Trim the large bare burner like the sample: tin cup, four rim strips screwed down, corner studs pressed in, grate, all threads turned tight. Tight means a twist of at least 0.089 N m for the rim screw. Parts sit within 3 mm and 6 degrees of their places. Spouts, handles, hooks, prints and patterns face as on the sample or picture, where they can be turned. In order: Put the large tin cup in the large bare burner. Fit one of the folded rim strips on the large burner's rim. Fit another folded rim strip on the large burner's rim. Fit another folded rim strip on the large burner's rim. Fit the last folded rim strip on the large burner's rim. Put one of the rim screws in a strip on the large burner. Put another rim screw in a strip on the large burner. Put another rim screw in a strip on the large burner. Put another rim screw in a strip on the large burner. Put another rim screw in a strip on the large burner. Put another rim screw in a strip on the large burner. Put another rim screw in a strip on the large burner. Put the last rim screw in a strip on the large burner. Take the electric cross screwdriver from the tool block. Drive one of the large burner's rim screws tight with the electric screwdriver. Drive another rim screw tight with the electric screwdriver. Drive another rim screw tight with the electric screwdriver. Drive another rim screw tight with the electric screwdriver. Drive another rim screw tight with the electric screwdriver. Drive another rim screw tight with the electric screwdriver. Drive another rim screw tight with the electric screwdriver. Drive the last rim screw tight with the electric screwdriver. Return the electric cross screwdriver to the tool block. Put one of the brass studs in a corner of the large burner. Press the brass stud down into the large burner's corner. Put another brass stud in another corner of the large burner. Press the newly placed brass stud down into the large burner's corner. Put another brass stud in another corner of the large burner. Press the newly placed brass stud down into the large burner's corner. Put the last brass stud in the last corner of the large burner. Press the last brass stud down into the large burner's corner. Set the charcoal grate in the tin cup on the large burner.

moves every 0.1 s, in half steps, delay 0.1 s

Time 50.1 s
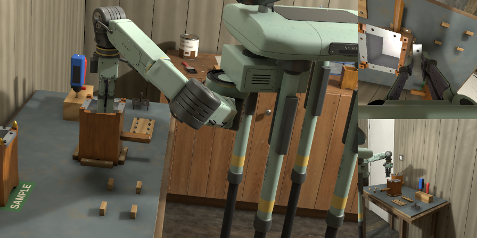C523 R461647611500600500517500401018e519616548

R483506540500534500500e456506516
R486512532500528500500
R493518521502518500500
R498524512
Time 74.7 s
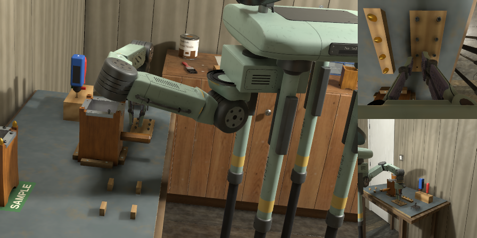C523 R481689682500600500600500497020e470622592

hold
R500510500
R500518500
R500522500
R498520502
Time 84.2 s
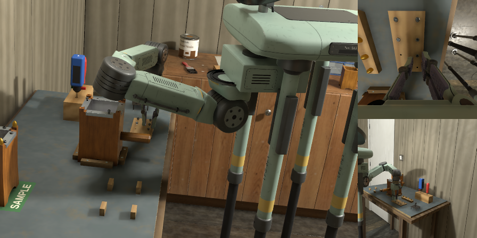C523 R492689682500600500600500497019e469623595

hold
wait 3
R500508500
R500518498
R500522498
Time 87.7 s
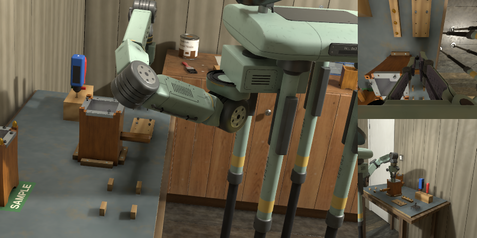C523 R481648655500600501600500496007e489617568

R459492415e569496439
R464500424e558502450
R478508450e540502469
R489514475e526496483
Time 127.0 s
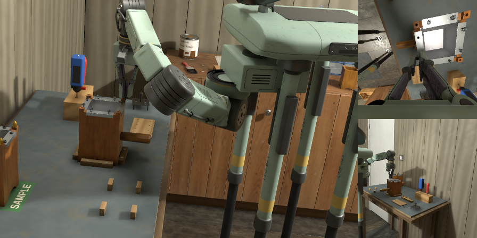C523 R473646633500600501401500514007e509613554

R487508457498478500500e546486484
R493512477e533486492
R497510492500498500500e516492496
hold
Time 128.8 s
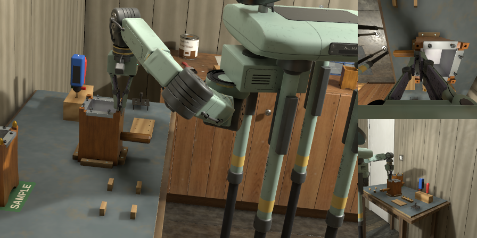C523 R472652626500600500400500504007e517612551

R500508498
hold
hold
hold
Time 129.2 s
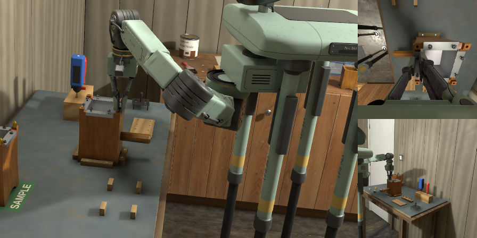C523 R471653626500600500400500504007e517613551

R500502500500500500512
hold
hold
hold
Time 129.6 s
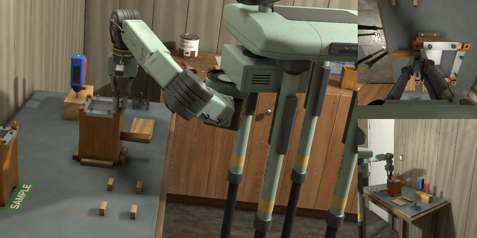C523 R471653626500600500400500504018e517613551

R500498500
R500486500
R499472504500500500540
R487460524500500500540
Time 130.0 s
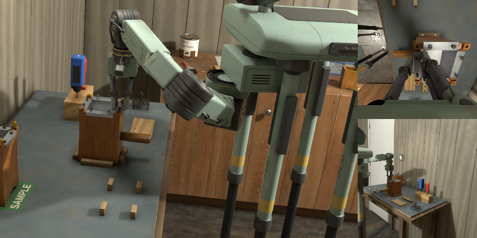C523 R471651626500600500400500504020e517611552

R474460548502500500540
R461470572502500500539e440466554
R451480587504500499500e428470566
R446484596e425476572
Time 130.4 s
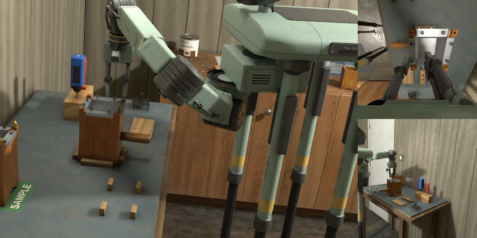C523 R465644638500600501400500504042e505604562

R446486596504500501500e415500573
R445486594504500501500e417506575
R444486596504500501500e430496582
R446486596504500501500e446490583
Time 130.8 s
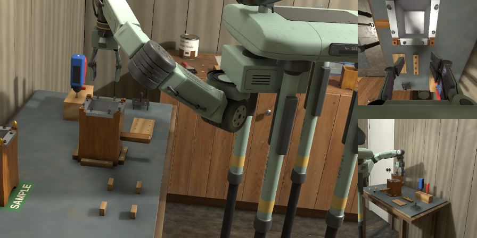C523 R453640658501600504400501504062e488603580

R448486595504500501500e449496587
R444486598506500501500e439518592
R444488596e445522592
R444492596504498501500e458514596
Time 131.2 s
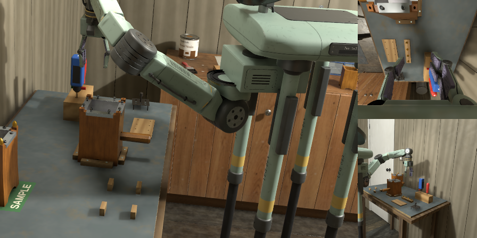C523 R441637679501600507400501504062e476605600

R446492596504498501500
R449496589504500501500
R452498581504500503500
R463502559
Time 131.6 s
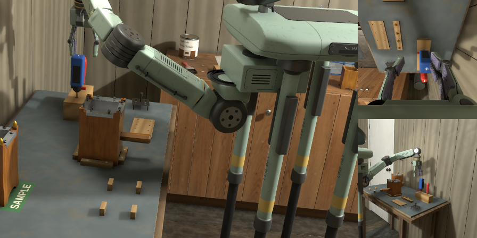C523 R430635698502600509400501504062e471606621

R478506535502500502500
R490506515
hold
R498500500
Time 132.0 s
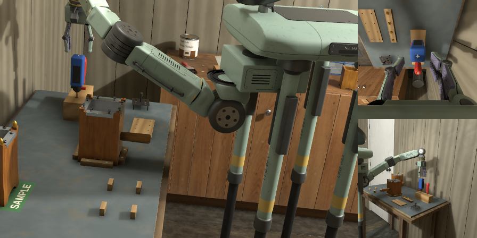C523 R426636705501600510400500504062e470607627

hold
hold
hold
R500510498
R500522498
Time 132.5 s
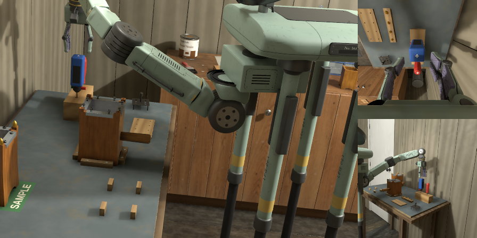C523 R426637705500599510400500504062e470607626

R500544498
R500562500
R500574500
R500578500
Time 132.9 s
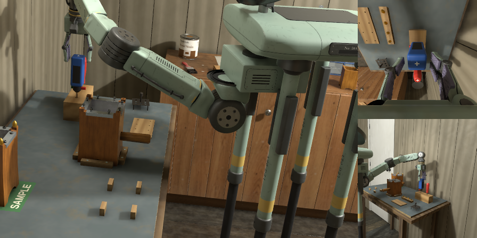C523 R426649705500599510400500504062e468611622

R500576498
R500566500
R500552500
R500532500e493522491
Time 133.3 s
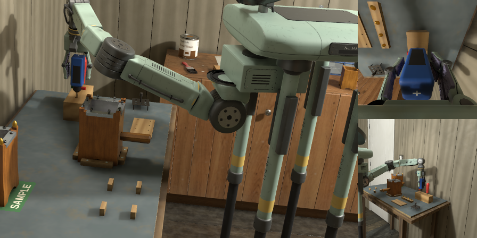C523 R426663705500599510400500503062e465617619

R500514500
R500504500
hold
R500498500500500500466
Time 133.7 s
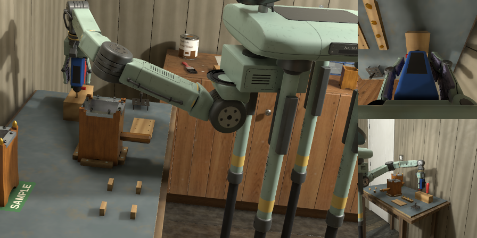C523 R426665705500599510400500504062e465619618

hold
R500500500
hold
hold
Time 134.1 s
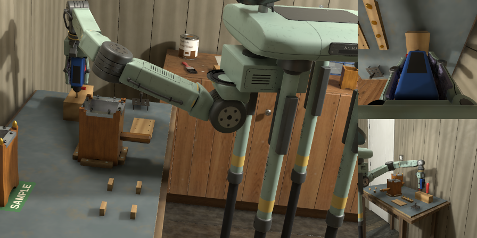C523 R426665705500599510400500504041e465619618

hold
hold
hold
hold
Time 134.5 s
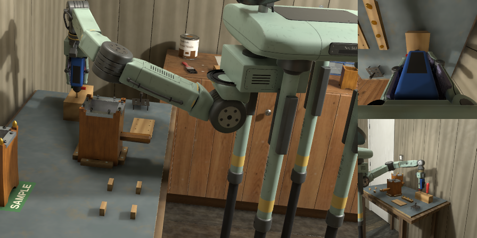C523 R426665705500599510400500504041e465619618

hold
R500488500
R500470500
R500440500
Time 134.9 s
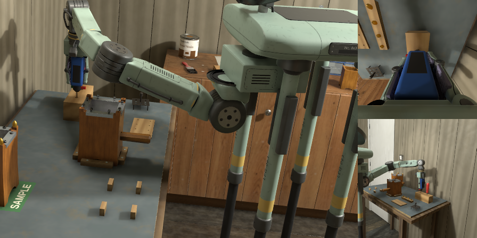C523 R426662705501599510400500503041e465618619

R502416498
R503402494
R506402483
R514420452
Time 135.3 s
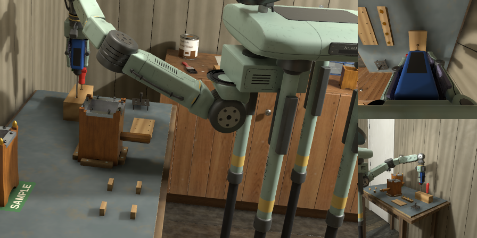C523 R427643703500599510400500504041e469609622

R522446421
R526458404
R528460402
R528462404e530492418
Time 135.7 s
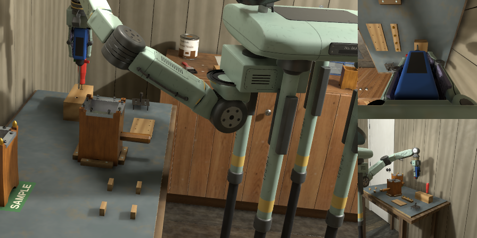C523 R432633685500599511400499503041e475604605

R528462404
R526462404
R528460402
R528464402
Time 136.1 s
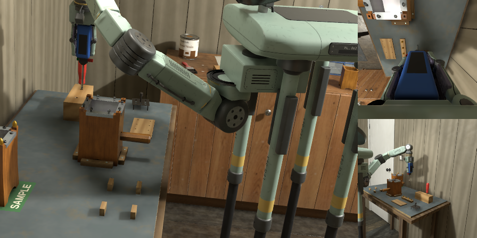C523 R438625664500599511400499503041e483602589

R528470402e542504432
R528478404e538512435
R525486414
R518494437
